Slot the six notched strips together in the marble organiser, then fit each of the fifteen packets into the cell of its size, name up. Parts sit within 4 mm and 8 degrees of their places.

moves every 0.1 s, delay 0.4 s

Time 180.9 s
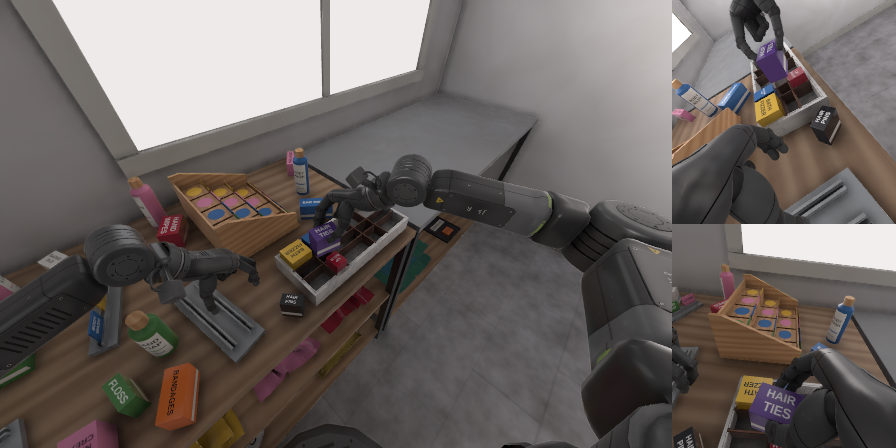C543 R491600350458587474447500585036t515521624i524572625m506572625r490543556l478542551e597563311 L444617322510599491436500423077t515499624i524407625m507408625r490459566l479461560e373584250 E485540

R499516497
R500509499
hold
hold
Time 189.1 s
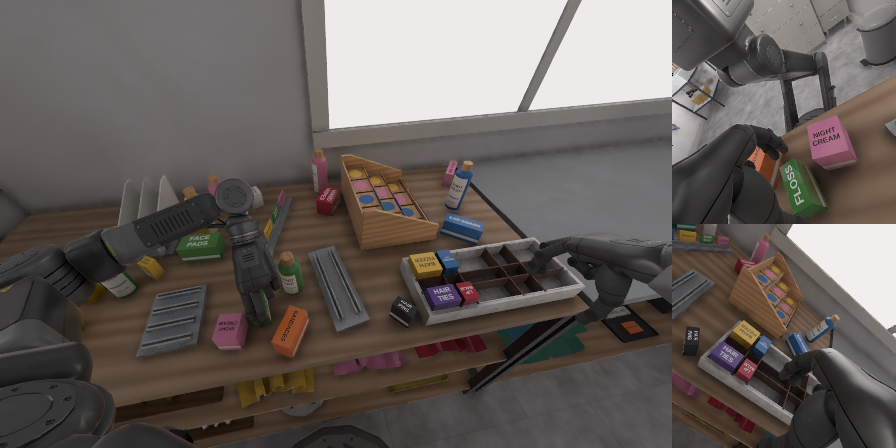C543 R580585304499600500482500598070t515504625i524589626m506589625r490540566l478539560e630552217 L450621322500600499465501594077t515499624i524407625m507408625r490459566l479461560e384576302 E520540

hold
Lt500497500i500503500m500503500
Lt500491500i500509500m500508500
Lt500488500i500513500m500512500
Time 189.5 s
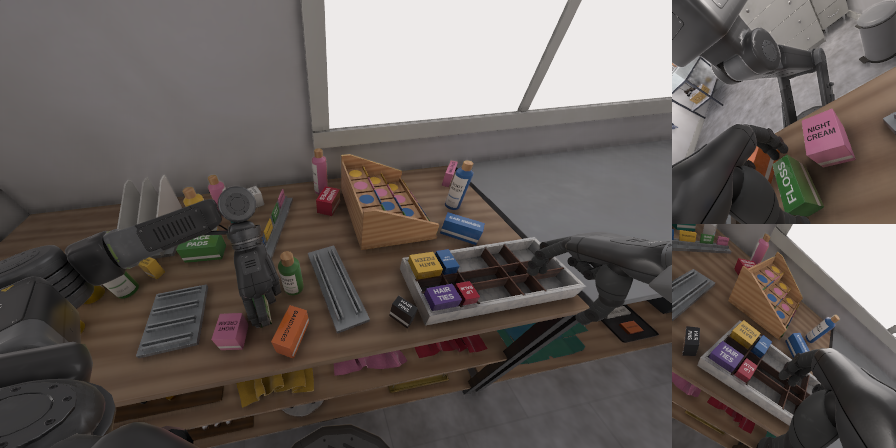C543 R580585304499600500482500598070t515504625i524589626m506589625r490540566l478539560e630552217 L450625322500600500465500594077t515499624i524407625m507408625r490459566l479461560e384576302 E520540

Lt500499500i500501500m500501500
Lt500495500i499502500m500502500r500500499l500499499
Lt500490500i499503500m500503500r500500497l501500497
L500498499t500487499i499506500m499506499l501500497
L500492499i500506500r500500497l501499497
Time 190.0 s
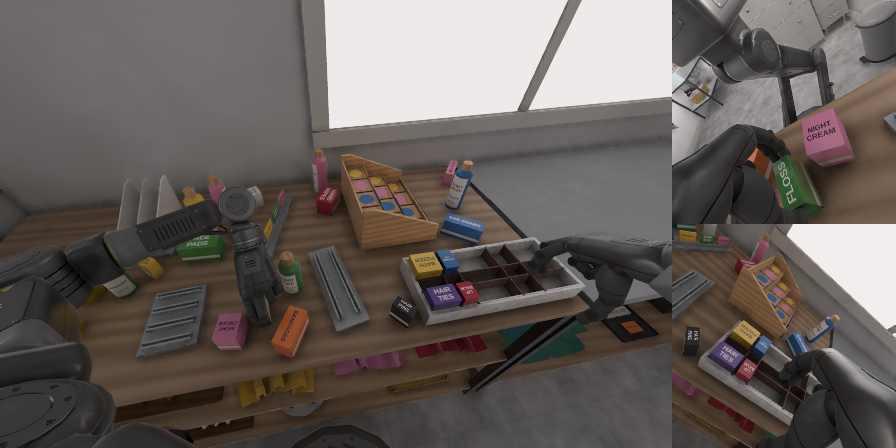C543 R580585304499600500482500598070t515504625i524589626m506589625r490540566l478539560e630552217 L450625322500600500465500594060t515491624i524417625m507416625r490459566l479461560e384576302 E520540

L501484500500499500500t501489499i500507500m500507499r500500497l501500497
L502473500500495500500l500500498
L505464500500490500500r500500497l500500498
L512455501500485500500l500500498
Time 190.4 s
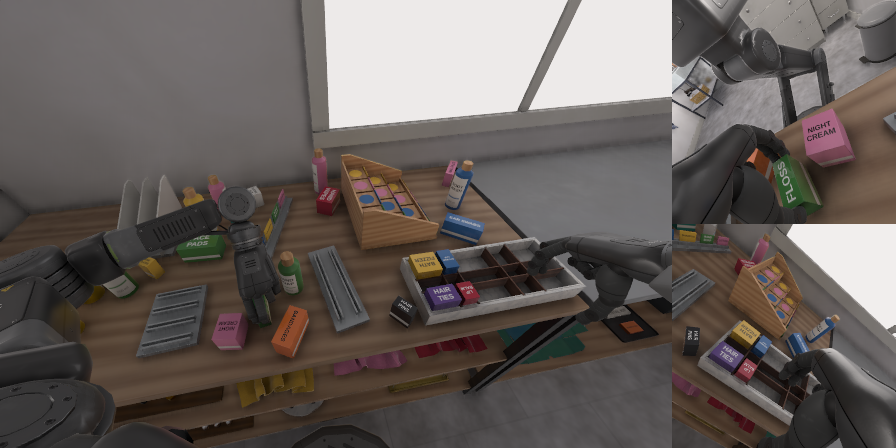C543 R580585304499600500482500598070t515504625i524589626m506589625r490540566l478539560e630552217 L450624322500600500465500594058t515489624i523416625m506416625r490460563l479461557e384576302 E520540

L522451502500483500500r500499497l500499498
L533454504500482500500
L542460505499481500500
L549467506499481500500r499499499l500499499
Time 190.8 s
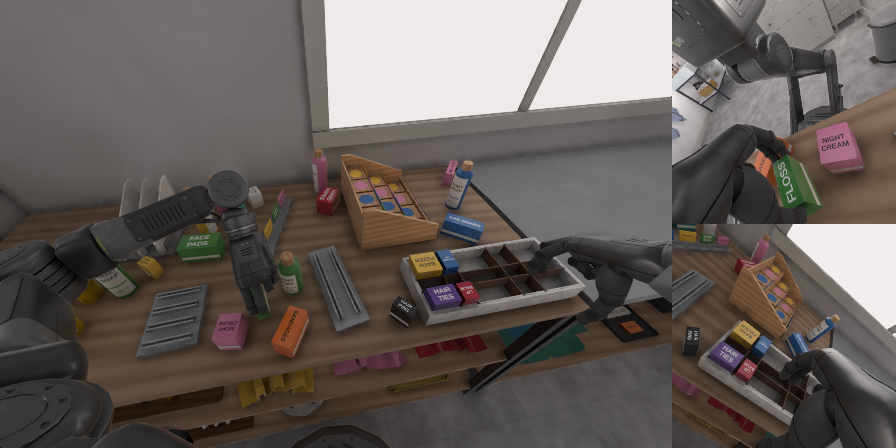C543 R580585304499600500482500598070t515504625i524589626m506589625r490540566l478539560e630552217 L451614322500600501457499590057t515489624i524417626m507417625r491460559l479461554e383573302 E520540

L553473506500481500500
L555479506500481500500e533499526
Re500496500 L556483506500481499500r500499499l500499499e534497524
L557486506500481499500
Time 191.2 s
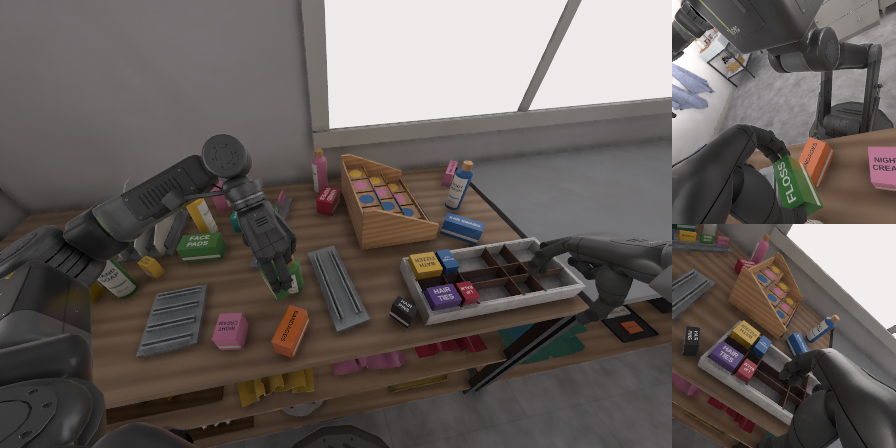C543 R580585304500600500482500598070t515504625i524589626m506589625r490540566l478539560e630552217 L464597324500600500437500577057t515489624i524417626m507417625r491459557l479460552e388571308 E520540

L558490506501482499500
L558493506501482500500
L558495507501482500500
L558498507500482499500
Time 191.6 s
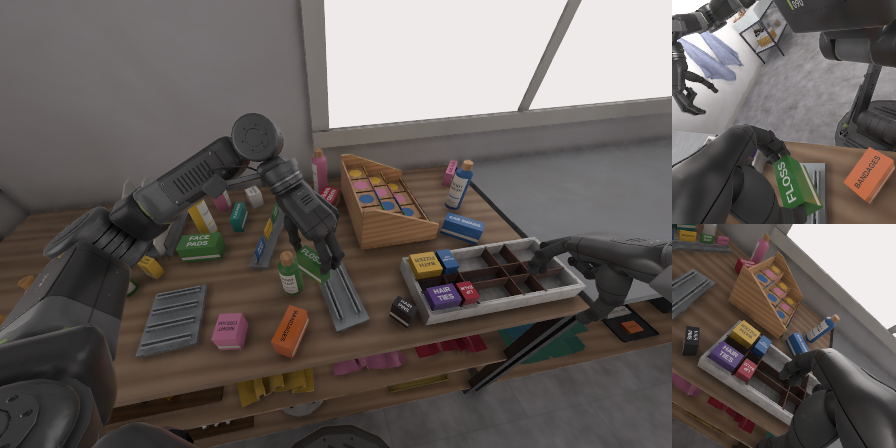C543 R580585304500600500481500598070t515504625i524589626m506589625r490540566l478539560e630552217 L485589327500600499420500560057t515489624i524417626m507417625r490458556l478458551e400571318 E520540

L559502507500481499500
L558505507500481499500
L557508506501481500500
L556512506501481500500
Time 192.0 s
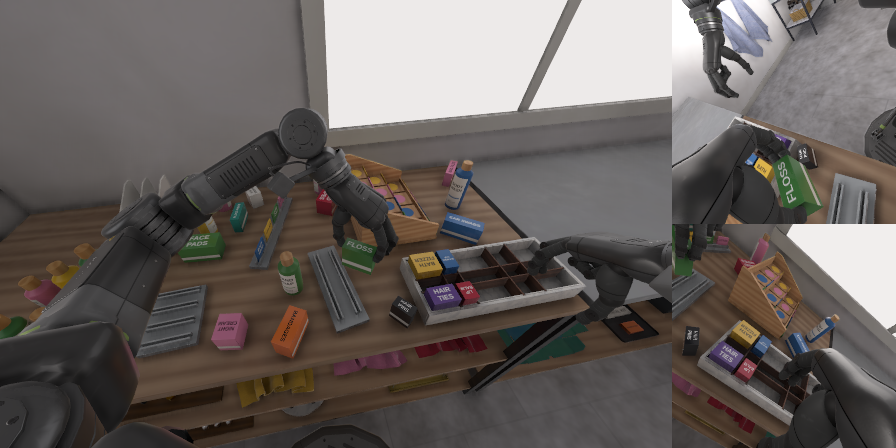C543 R580585304499600500482500598070t515504625i524589626m506589625r490540566l478539560e630551217 L507587329499600500408499539057t515489624i524417626m507417625r490457556l478458551e416570326 E520540

L554518506501481499500e541501502
L548528506501480499500
L540536505501480499500
L524540503501484499500
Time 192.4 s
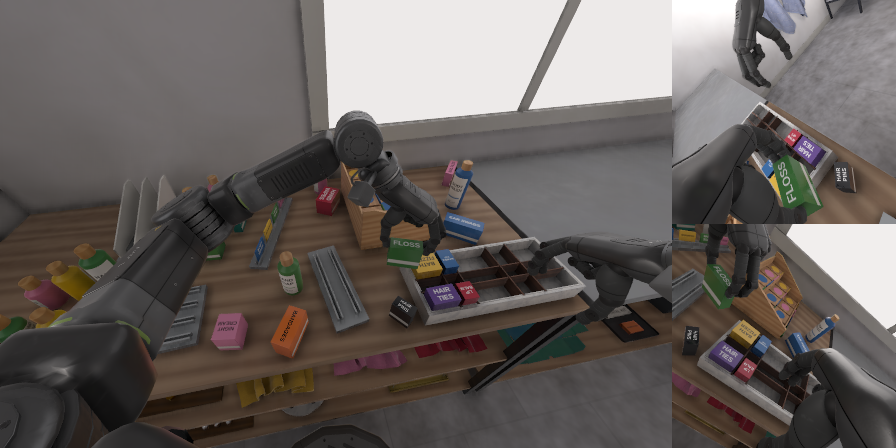C543 R580585304499600500482500598070t515504625i524589626m506589625r490540566l478539560e630551217 L530589332500600499401500516057t515489624i524417626m507417625r490457556l478458551e433570330 E520540

L511537502501489499500
L501530501501494500500
L499521500
L499510500
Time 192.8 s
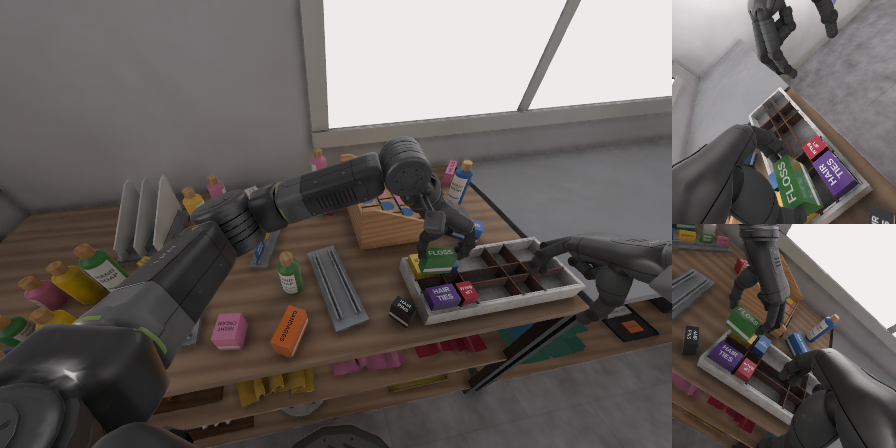C543 R580585304499600500482500598070t515504625i524589626m506589625r490540566l478539560e629551217 L548599334500600499400500490057t515489624i524417626m507417625r490457556l478458551e447572330 E520540

hold
hold
R499499500 L498499499
hold
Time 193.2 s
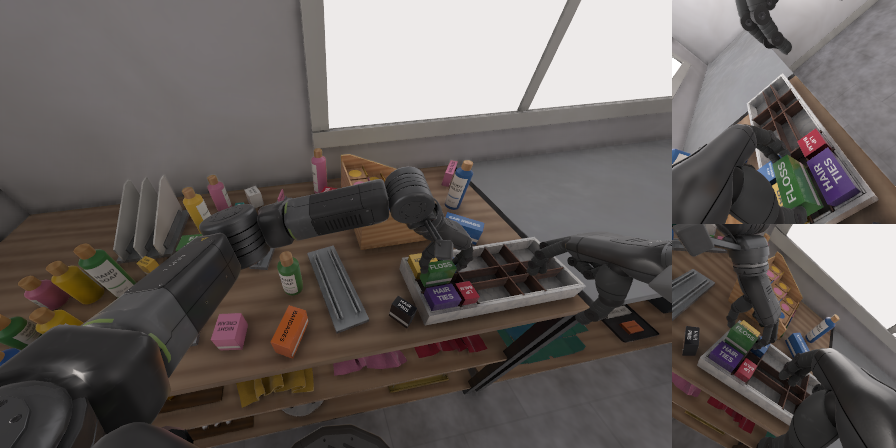C543 R580585304499600500481500598070t515504625i524589626m506589625r490540566l478539560e630551217 L550610334500600500401500483057t515489624i524417626m507417625r490457556l478458551e449578328 E520540

hold
L497500499498499500500
L497501499
L497502499
L498503499
L499504499
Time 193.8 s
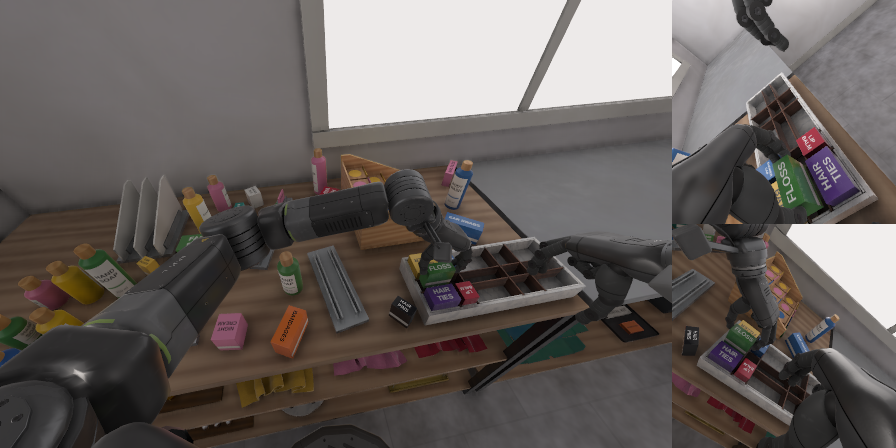C543 R580585304499600500482500598070t515504625i524589626m506589625r490540566l478539560e629551217 L549610334500600500401500483057t515489624i524417626m507417625r490457556l478458551e449578328 E520540

L499505499
L499505499
L499505499
L499505500
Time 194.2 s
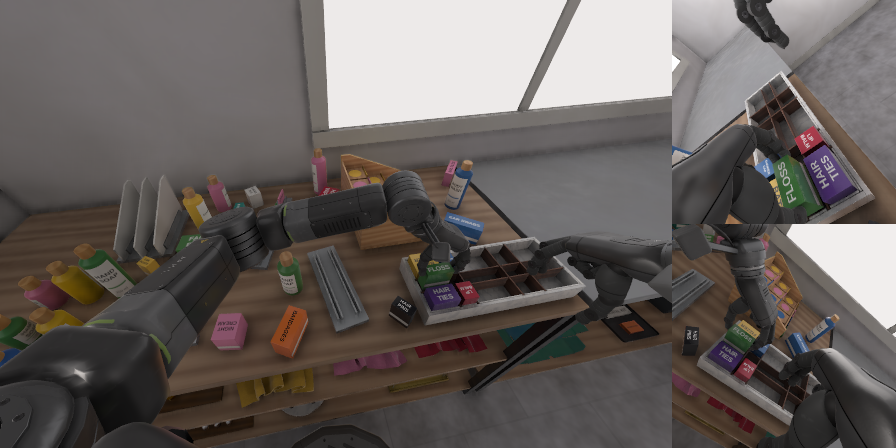C543 R580585304499600500482500598070t515504625i524589626m506589625r490540566l478539560e629551217 L549611334500600498402500482057t515489624i524417626m507417625r490457556l478458551e448579328 E520540

L499505500
L499505499
L499505499
L499505499
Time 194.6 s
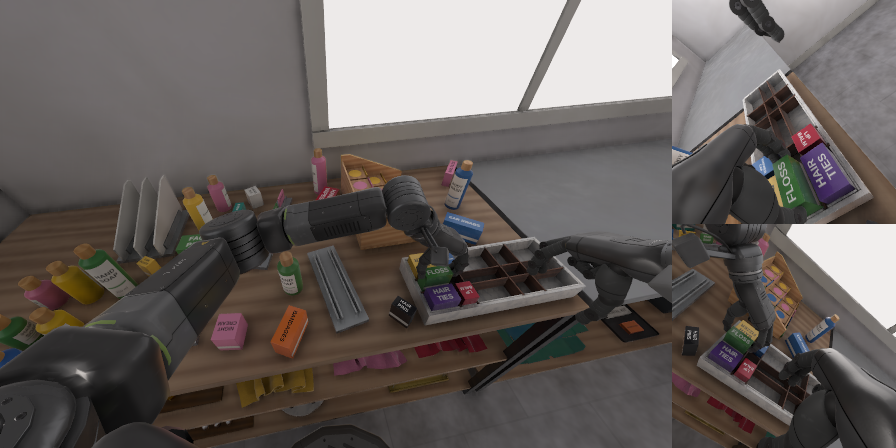C543 R580585304499600500482500598070t515504625i524589626m506589625r490540566l478539560e629551217 L549614334500600498402500482057t515489624i524417626m507417625r490457556l478458551e448580327 E520540

L498505500
L499505499
L499505500
L499505499
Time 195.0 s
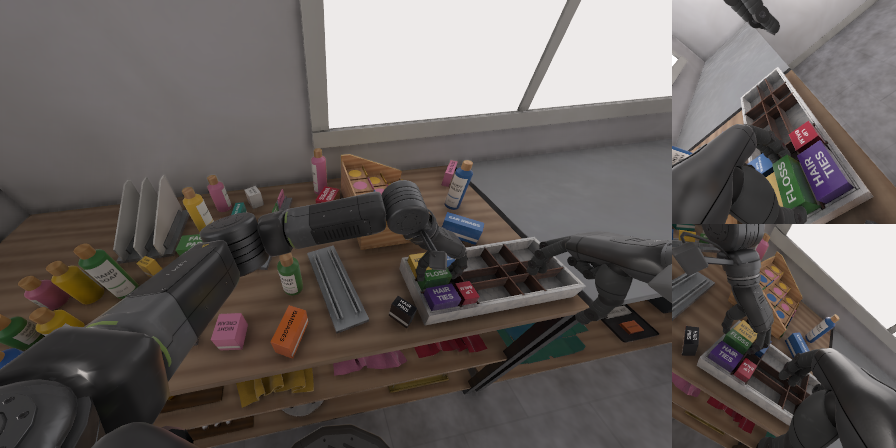C543 R580585304499600500482500598070t515504625i524589626m506589625r490540566l478539560e629551217 L549616334500600498402500482057t515489624i524417626m507417625r490457556l478458551e448581327 E520540

L499504499500500499500
L499505499
L499503500
L498502500
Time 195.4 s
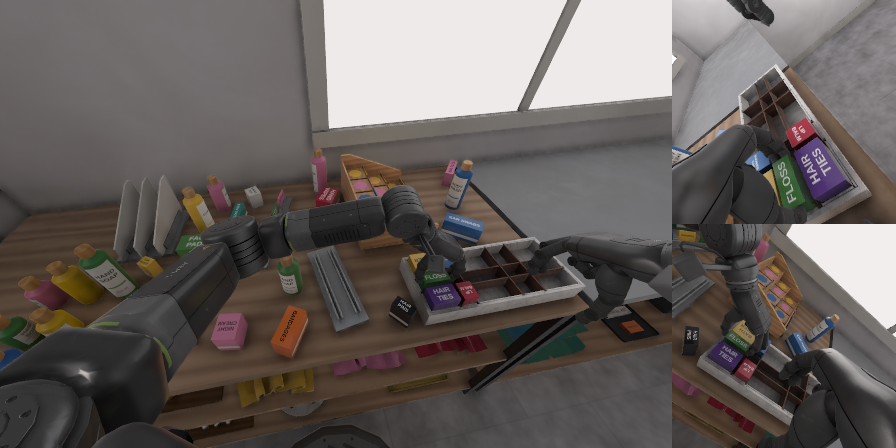C543 R580585304499600500482500598070t515504625i524589626m506589625r490540566l478539560e630551217 L549619334500600498402500482057t515489624i524417626m507417625r490457556l478458551e448583326 E520540

hold
hold
E508500
E531500
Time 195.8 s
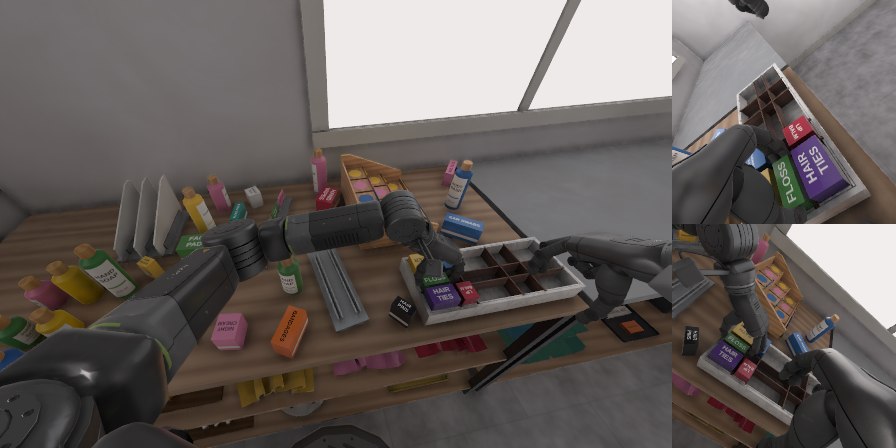C543 R580585304499600500482500598070t515504625i524589626m506589625r490540566l478539560e630551217 L549621334501600498402500482057t515489624i524417626m507417625r490457556l478458551e447584326 E520540

E564500
E598500
E622500
E631500
E622500
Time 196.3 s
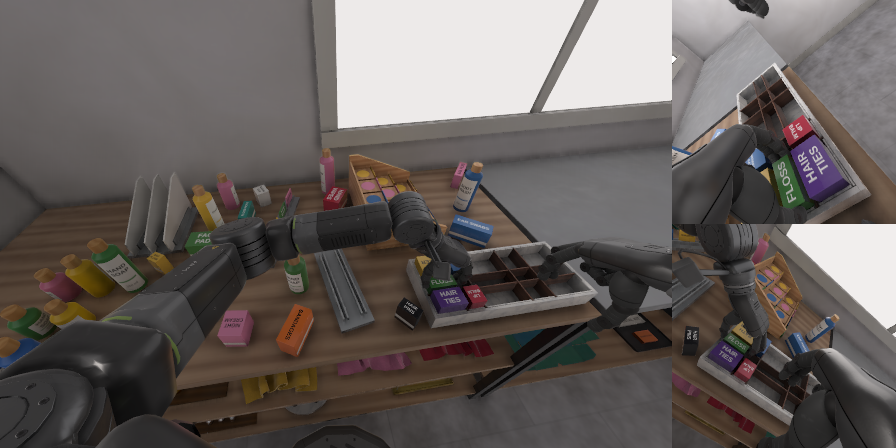C543 R584585299499600500487500599070t515504625i524589626m506589625r490540566l478539560e628551209 L555621330501600498401501488057t515489624i524417626m507417625r490457556l478458551e453584328 E523540

E597500
E562500
hold
hold
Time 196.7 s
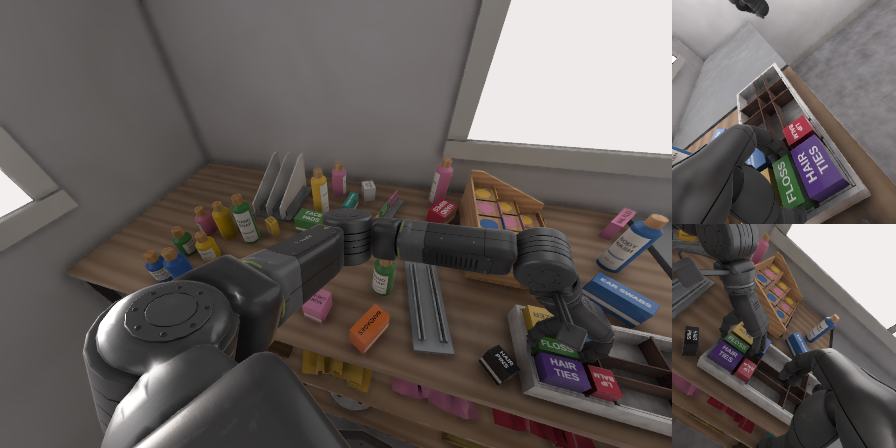C542 R606585250499600500535500594070t515504625i524589626m506589625r490540566l478539560e604551150 L595621291500600498407501536057t515489624i524417626m507417625r490457556l478458551e503584337 E551540

hold
hold
hold
hold
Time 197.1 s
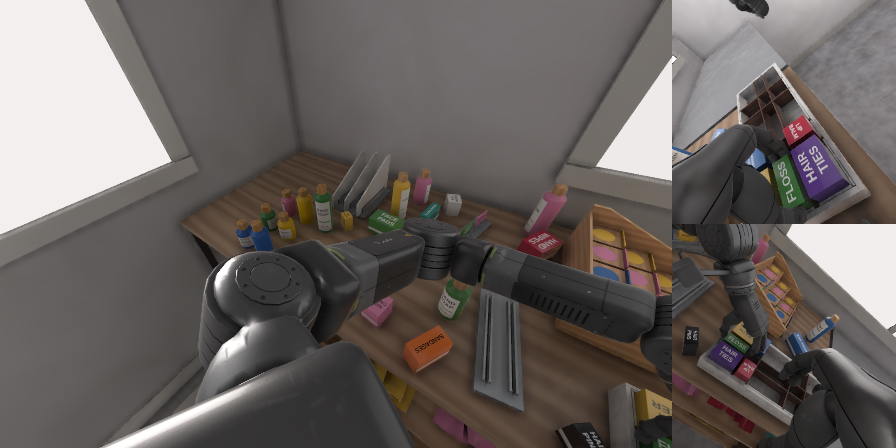C541 R607586219500600500559500581070t515504625i524589626m506589625r490540566l478539560e578552124 L607621262499600498420501559057t515489624i524417626m507417625r490457556l478458551e532585331 E566540

Lt500491500i499505500m500504500
L499499501t500497500i500502500m500501500
Lt500501500i500499500m500499500
Lt500501500i500499500m500499500
Lt500502500i500498500m500498500
L499497500t500502500i500498500m500498500
L498488500t500506500i500495500m500495500r500501501l500501501
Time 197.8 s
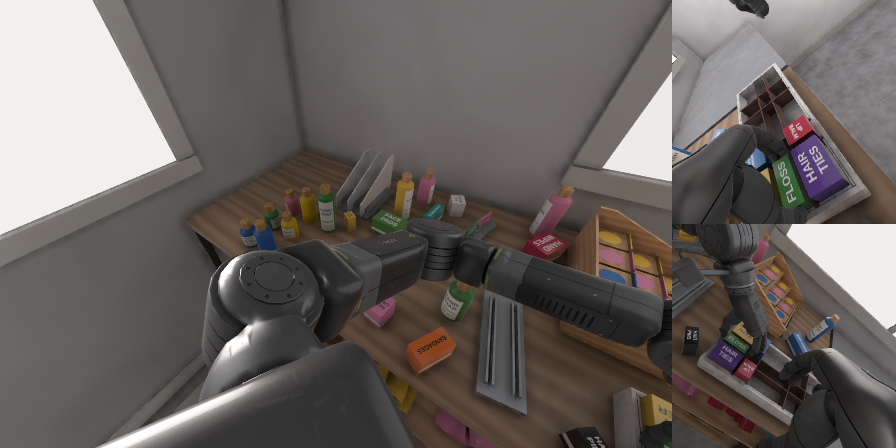C541 R607586218500600500559500580070t515504625i524589626m506589625r490540566l478539560e577552123 L608621261499600498420500560058t515489624i524416626m507416625r490457556l478458551e533585330 E567540

L498477502r500503503l500500503
L494472514500502500500r500502506l500501503e498483512
L489474528500504500500l501502505
L482481544500505500500r500500503l501501503
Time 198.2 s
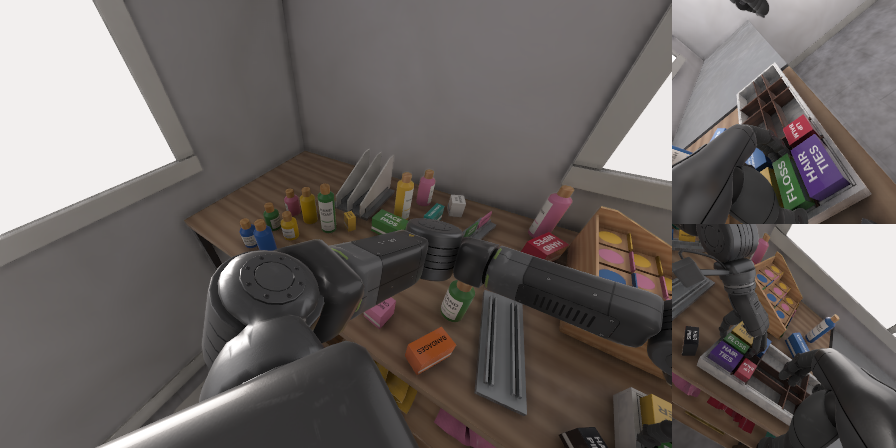C541 R607586218500600500559500580070t515504625i524589626m506589625r490540566l478539560e577552123 L608621261499600498420500560063t515492624i524414626m507414625r490457556l478458551e533584330 E567540

L477487552500505500500r500500502l500500503
L473492556500505500500r500500502l500500502
L471493556500506500500r500500502
L469494555500506500500r500500502
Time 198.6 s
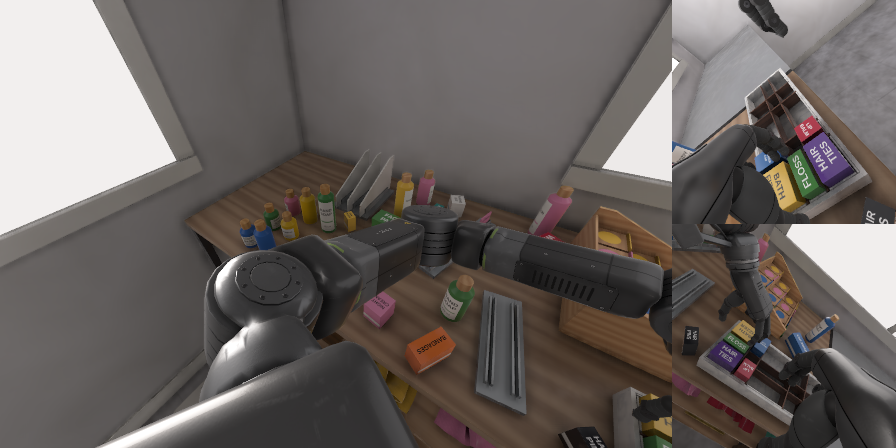C541 R607586218500600501559500580070t515504625i524589626m506589625r490540566l478539560e577552123 L605612268499600499422500562072t515497624i524410626m507410625r490460562l478460556e531580335 E567540

L468495555500506500500r500500502l500500501
L467496554500505501500
L467496553500505501500e456490521
L466496553500505500500l501501501
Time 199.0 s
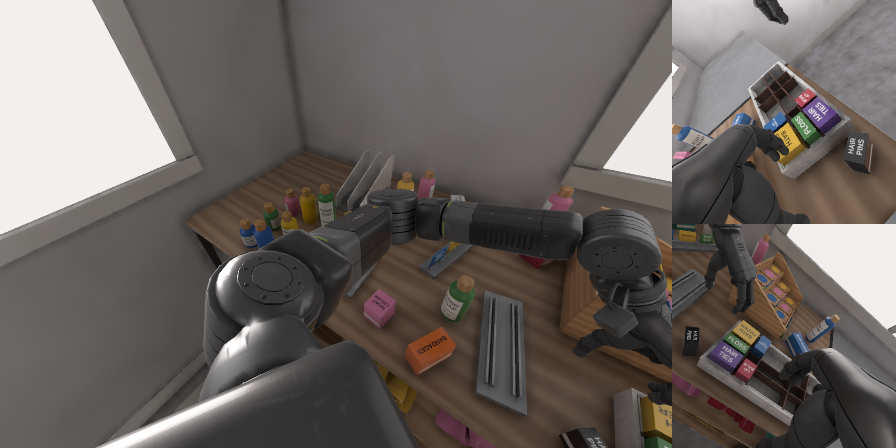C541 R607586218500600500559500580070t515504625i524589626m506589625r490540566l478539560e577552123 L596609288500600499426501568072t515497624i524410626m507410625r490460564l478460558e518578347 E567540

L465497553500505500500
L464497552500505500500
L464498551500505501500
L464497551500505500500
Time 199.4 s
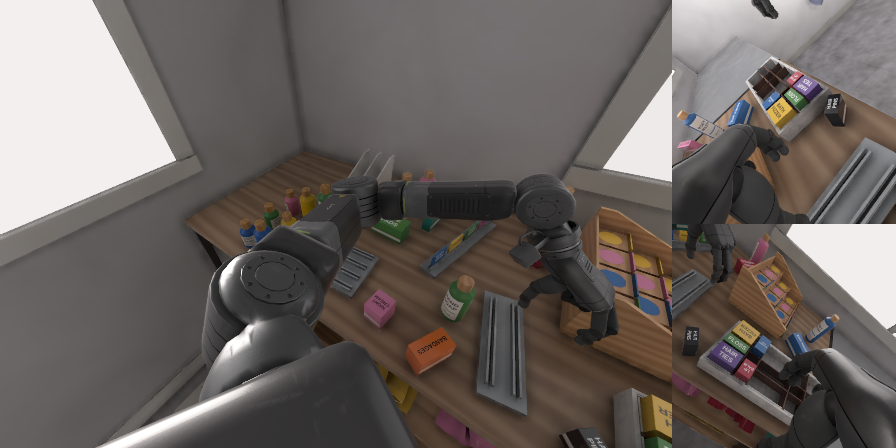C541 R607586218500600500559500580070t515504625i524589626m506589625r490540566l478539560e577552122 L583607309499600499431501573072t515497624i524410626m507410625r490460566l478460559e501576356 E567540

L463498550501505500500
L462498549501505500500
L462499549500506501500
L461499549500506501500
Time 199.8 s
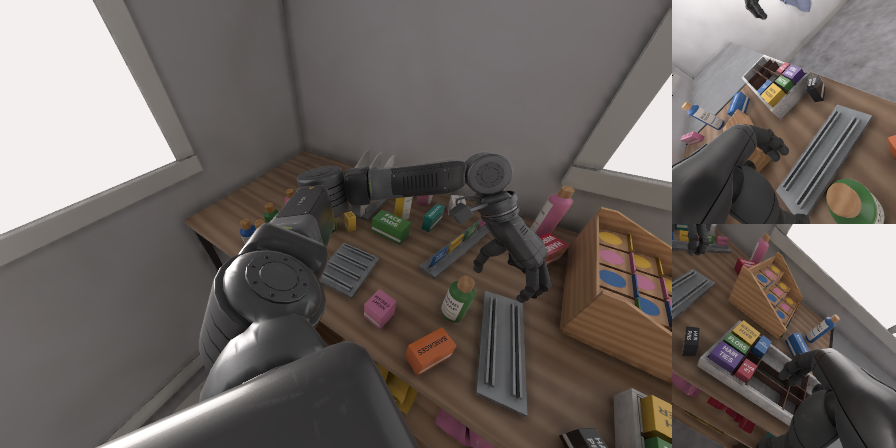C541 R607586218500600500559500580070t515504625i524589626m506589625r490540566l478539560e577552122 L570607329500600499436501577072t515497624i524410626m507410625r490460566l479461560e484572361 E567540

L461499548500505500500
L460499547501505500500e474485499
L460500547500505500500e480486499
L459501547500505500500
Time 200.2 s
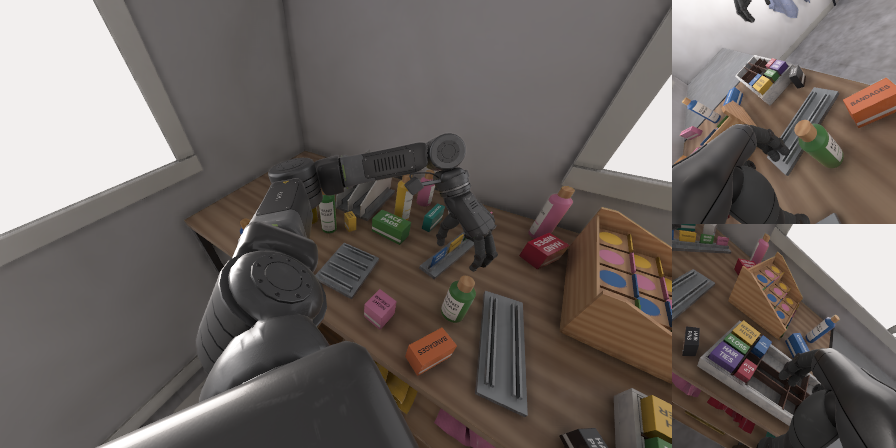C541 R607586218500600500559500580070t515504625i524589626m506589625r490540566l478539560e578552122 L556606348500600499442501581072t515497624i524410626m507410625r490460566l479461560e471568362 E567540

L459502545500505500500
L457503545501505501500
L457502545501506501500
L456503544501506501500
